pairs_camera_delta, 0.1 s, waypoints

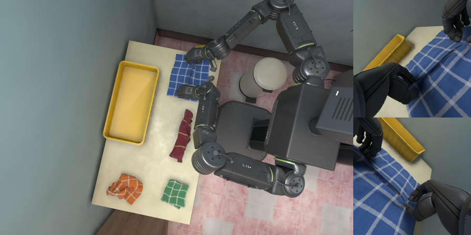R 87 -284 1009, -1 8 100, -98 -18 1, 12, tips 14 32 101, 17 55 104, 3 59 104, -11 59 102, -23 60 92. L 49 -130 997, -1 8 100, 96 28 -2, 17, tips 14 -29 102, 17 -57 104, 4 -61 104, -10 -61 102, -23 -63 92. Base. Camera 995, 0 -8 -100

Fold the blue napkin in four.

R: position x=+1 y=-1 z=+1 rotation rx=+0.0 ry=+0.3 rz=+0.1 grip=+9 thumb thumb_x=-1 thumb_y=-8 thumb_z=+3 index index_x=+0 index_y=+1 index_z=+1 middle middle_x=+0 middle_y=-1 middle_z=+1 ring ring_x=+0 ring_y=-4 ring_z=+0 little little_x=+0 little_y=-4 little_z=+0 | L: position x=+1 y=+1 z=+1 rotation rx=-0.1 ry=+0.4 rz=+0.4 grip=+36 thumb thumb_x=-2 thumb_y=+22 thumb_z=+3 index index_x=+0 index_y=-18 index_z=+1 middle middle_x=+0 middle_y=-11 middle_z=+2 ring ring_x=+0 ring_y=-7 ring_z=+0 little little_x=+0 little_y=-6 little_z=+0 | base forward=+0 left=+0 turn_left=+0.0
